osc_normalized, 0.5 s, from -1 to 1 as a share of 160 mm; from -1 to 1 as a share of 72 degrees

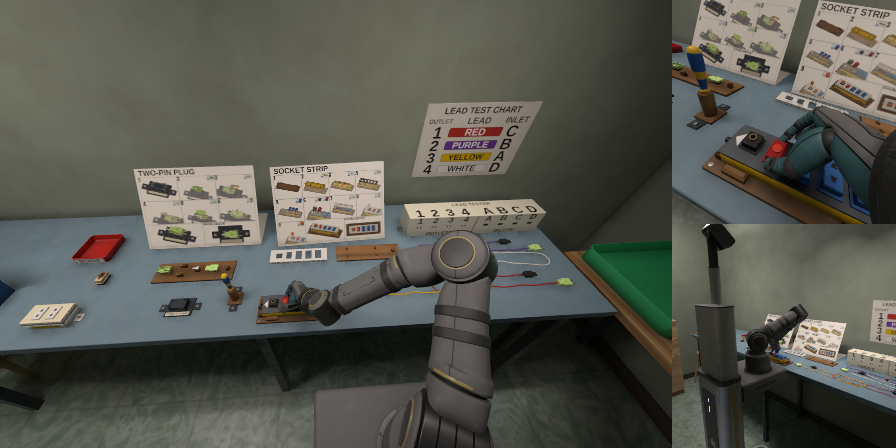R 424 274 48, 2 58 -82, 100 -1 2, 16, tips 14 20 105, 13 59 105, 6 38 52. Base. Camera 22 153 724, 73 -5 -68, -7 -100 0

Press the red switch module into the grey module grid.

[0.000, 0.000, 0.000, 0.000, 0.000, 0.000, 0.27, -0.012, -0.064, 0.000, 0.000, 0.067, 0.001, 0.000, -0.010, 0.042, 0.000, 0.000, 0.000]
